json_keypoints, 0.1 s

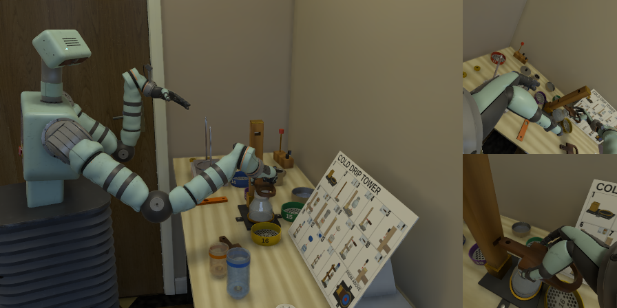R 648 -322 957, 14 56 -82, 96 -26 -1, 39, tips 14 4 104, 12 72 105, 5 38 53. L 483 47 1166, 24 -94 -25, -86 -33 40, 81, tips 13 10 103, 18 -89 104, 3 -90 105. Base. Camera -35 -1525 1570, 40 85 -35, 91 -42 0
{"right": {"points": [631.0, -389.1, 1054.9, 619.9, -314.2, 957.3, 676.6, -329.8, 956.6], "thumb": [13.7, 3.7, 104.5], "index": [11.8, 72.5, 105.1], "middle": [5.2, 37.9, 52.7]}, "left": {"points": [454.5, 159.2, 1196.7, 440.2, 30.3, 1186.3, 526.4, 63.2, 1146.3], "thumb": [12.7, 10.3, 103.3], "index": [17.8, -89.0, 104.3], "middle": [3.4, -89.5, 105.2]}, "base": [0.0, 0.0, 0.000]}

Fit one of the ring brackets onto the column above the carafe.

{"right": {"points": [630.6, -387.6, 1055.2, 627.0, -315.5, 956.9, 668.9, -326.8, 956.7], "thumb": [13.8, 21.6, 103.5], "index": [13.4, 54.8, 103.4], "middle": [5.2, 37.9, 52.6]}, "left": {"points": [454.7, 159.3, 1196.5, 440.3, 30.4, 1186.2, 526.6, 63.2, 1146.2]}, "base": [0.0, 0.1, 0.000]}
